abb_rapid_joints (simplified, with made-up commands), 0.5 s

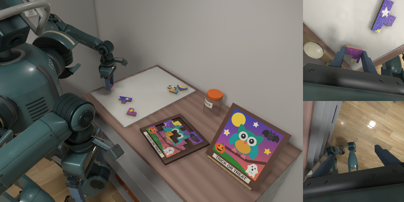R joints 117 58 -95 122 -69 97 -115, 354 -219 251, 0 0 -100, 0 -100 0, 110. L joints 85 131 -106 138 -103 74 9, 148 450 51, 0 -1 -100, 1 -100 1, 44. Torso joints 298. Base. Camera 566 -532 756, -15 78 -61, 98 20 1
T_ROB_R: MoveAbsJ [116.7,57.9,-94.9,122.5,-68.5,97.2,-114.7], v10, fine, tool0;
T_ROB_R: g_MoveTo 110.0;
T_ROB_L: MoveAbsJ [85.2,131.3,-106.4,138.4,-102.8,74.2,8.7], v10, fine, tool0;
T_ROB_L: g_MoveTo 43.7;
Set_torso [298.4];
Set_base [0.0,0.0,0.0];

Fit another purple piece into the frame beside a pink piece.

T_ROB_R: MoveAbsJ [116.8,57.9,-94.9,122.3,-68.4,97.4,-114.7], v10, fine, tool0;
T_ROB_L: MoveAbsJ [87.1,109.4,-103.0,130.7,-99.5,77.1,-11.7], v200, fine, tool0;
T_ROB_L: g_MoveTo 40.8;
Set_torso [297.0];
Set_base [0.1,0.0,0.0];
